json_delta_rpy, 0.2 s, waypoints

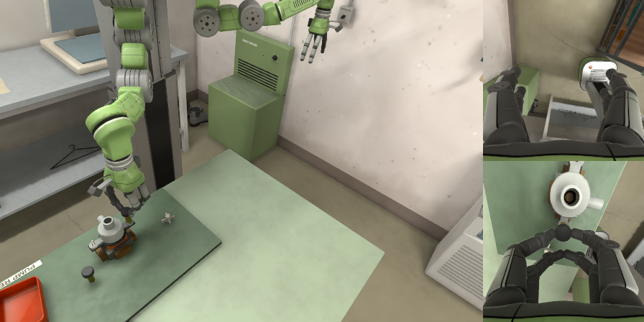R 299 -470 123, 0 0 -100, -100 -4 0, 20, tips 19 -18 146, 18 18 146, -18 6 142, -18 -6 142. L 418 474 287, 0 0 -100, 0 -100 0, 126, tips 18 74 147, 18 -74 147, -18 -74 147, -18 74 147. Base. Camera 775 -781 745, -35 67 -65, 85 52 8

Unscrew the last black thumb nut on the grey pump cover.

{"right": {"position": {"x": -9.1, "y": -2.7, "z": -0.3}, "rotation": {"roll": 0.2, "pitch": 0.3, "yaw": 30.7}, "grip": 0.04, "thumb": {"thumb_x": -0.1, "thumb_y": 13.5, "thumb_z": -5.1}, "index": {"index_x": 0.0, "index_y": -18.9, "index_z": -7.4}, "middle": {"middle_x": 0.0, "middle_y": -6.9, "middle_z": -3.0}, "ring": {"ring_x": 0.0, "ring_y": 6.9, "ring_z": -3.0}}, "left": {"position": {"x": 0.0, "y": -0.3, "z": 0.1}, "rotation": {"roll": 0.0, "pitch": -0.1, "yaw": 0.0}}, "base": {"forward": 0.0, "left": -0.1, "turn_left": 0.0}}
